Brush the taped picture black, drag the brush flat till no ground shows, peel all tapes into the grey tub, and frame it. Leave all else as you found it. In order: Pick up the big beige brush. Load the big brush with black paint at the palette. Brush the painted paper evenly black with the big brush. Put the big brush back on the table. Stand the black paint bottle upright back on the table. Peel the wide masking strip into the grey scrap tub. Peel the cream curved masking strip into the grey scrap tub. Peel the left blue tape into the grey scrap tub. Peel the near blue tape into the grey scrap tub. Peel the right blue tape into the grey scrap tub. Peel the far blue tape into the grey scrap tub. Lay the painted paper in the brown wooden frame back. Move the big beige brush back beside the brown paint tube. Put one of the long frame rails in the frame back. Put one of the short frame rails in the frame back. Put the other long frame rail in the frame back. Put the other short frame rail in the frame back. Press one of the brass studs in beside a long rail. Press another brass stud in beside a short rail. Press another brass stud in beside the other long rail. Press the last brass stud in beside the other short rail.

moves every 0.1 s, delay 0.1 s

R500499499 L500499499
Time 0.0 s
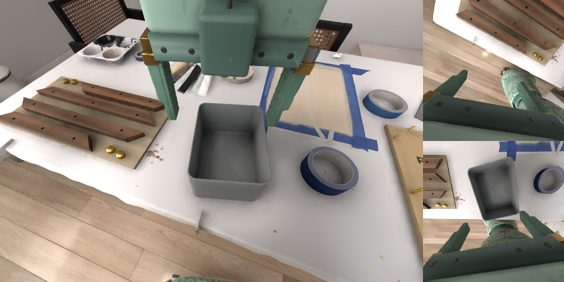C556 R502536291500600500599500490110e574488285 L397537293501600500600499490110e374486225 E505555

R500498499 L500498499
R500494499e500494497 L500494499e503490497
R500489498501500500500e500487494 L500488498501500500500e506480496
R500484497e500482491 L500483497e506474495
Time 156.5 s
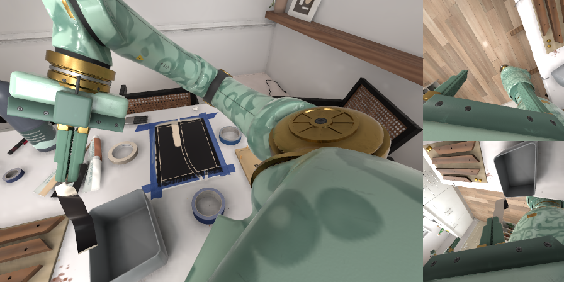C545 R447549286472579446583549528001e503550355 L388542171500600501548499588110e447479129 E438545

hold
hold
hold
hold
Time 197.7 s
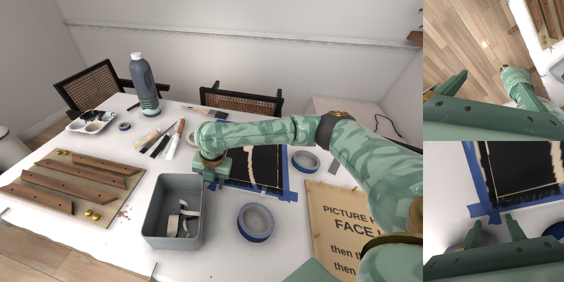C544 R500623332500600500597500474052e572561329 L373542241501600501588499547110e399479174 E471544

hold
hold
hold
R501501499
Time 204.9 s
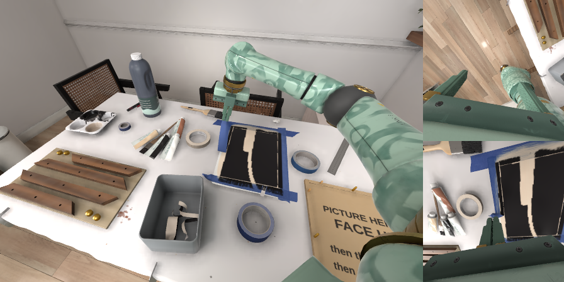C544 R514589385488599509598513482002e573545333 L373542241501600501588499547110e399479174 E471544

R507466529510498504500
R507464527510498504500
R506462524510497504500
R503460519510497504500
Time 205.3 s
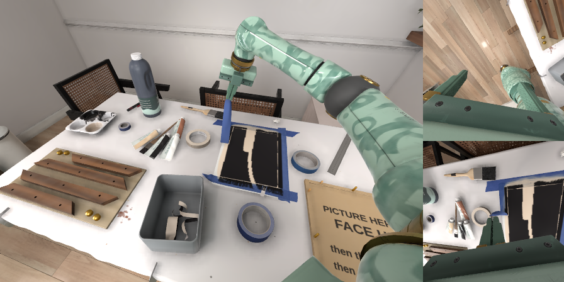C544 R517576397483596520597520488002e573541333 L373542241501600501588499547110e399479174 E471544

R502458514511497504500
R500456508512497504500
R498456499512496504500
R496456491512496505500
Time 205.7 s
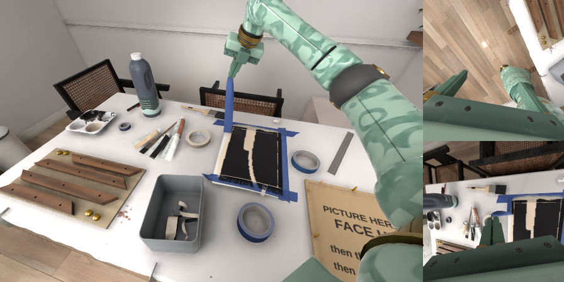C544 R518558404476591535596527496002e574535333 L373542241501600501588499547110e399479174 E471544

R493460483511496505500
R492462478510496505500
R492459478506495504500
R492455478502494504500
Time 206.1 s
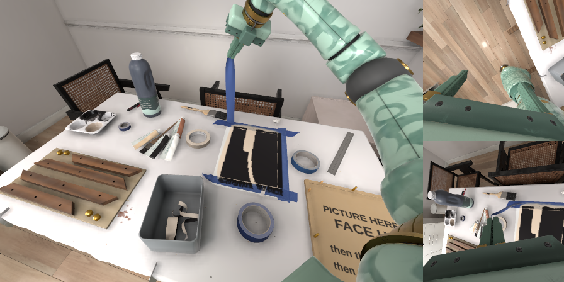C544 R515540397467581548594533508002e580532331 L373542241501600501588499547110e399479174 E471544

R489459473499492504500
R486465465497491503500
R485472459496491503500
R483478455496491503500
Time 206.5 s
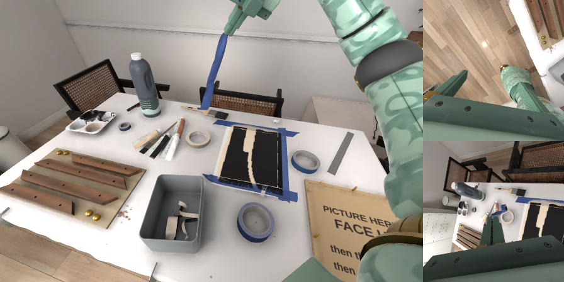C544 R510522385458579544591539518002e580524331 L373542241501600501588499547110e399479174 E471544

R482482453496490504500
R482484451495490504500
R482487451495490504500
R481489450496490504500
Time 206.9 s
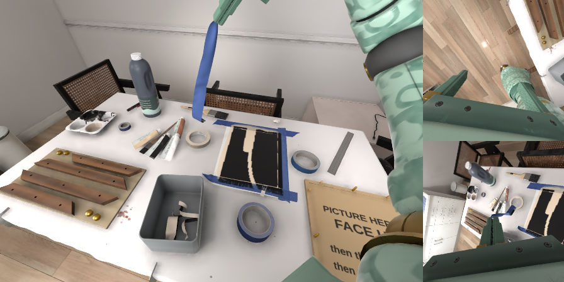C544 R502513365448579533585545528002e580519329 L373542241501600501588499547110e399479174 E471544

R481490450496490504500
R481491449495490503500
R481492449495490503500
R480494450495490504500e490497503
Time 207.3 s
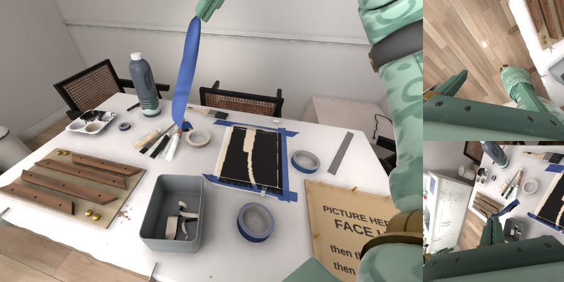C544 R493508343440577521578551537001e579515329 L373542241501600501588499547110e399479174 E471544

R480497449495490504500e487499504
R481499450496491504500e485498504
R483499456496492504500
R486499462496492503500
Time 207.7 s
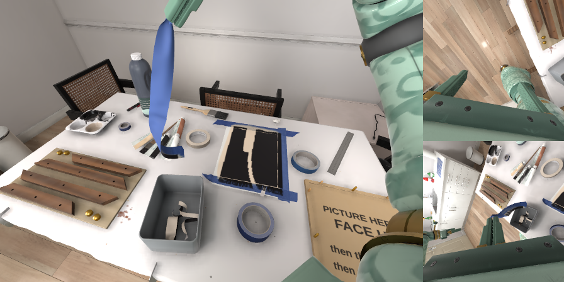C544 R484506319433574506568558545001e572513330 L373542241501600501588499547110e399479174 E471544

R489500469497493502500
R490500473498495502500
R490500475498495502500
R491499477498495502500
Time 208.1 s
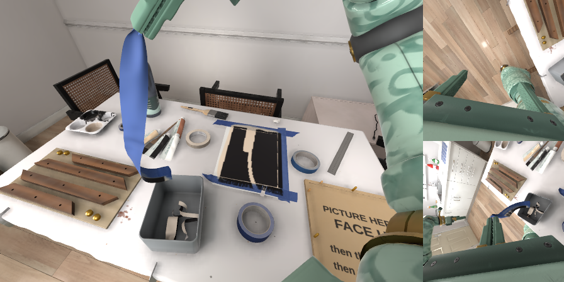C544 R479506307431572498563562548001e569512331 L373542241501600501588499547110e399479174 E471544

R495499486498497502500
R499500495
hold
hold
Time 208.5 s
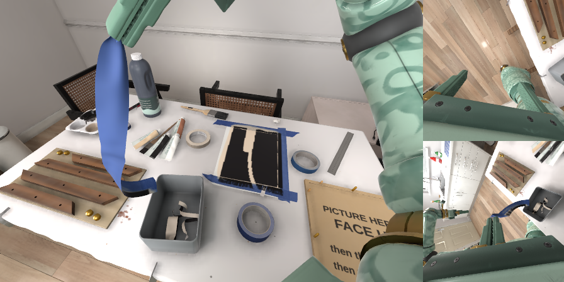C544 R477506300429570493559564549001e566511331 L373542241501600501588499547110e399479174 E471544

hold
hold
hold
hold
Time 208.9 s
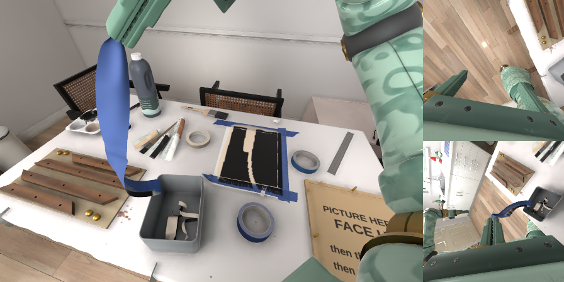C544 R477506300429570493559564549001e566512331 L373542241501600501588499547110e399479174 E471544

hold
hold
hold
hold
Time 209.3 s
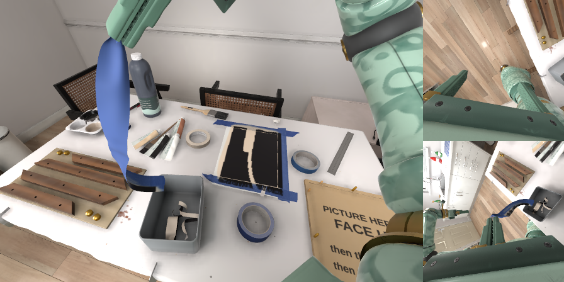C544 R477506300429570493559564549001e566512331 L373542241501600501588499547110e399479174 E471544

hold
hold
hold
hold
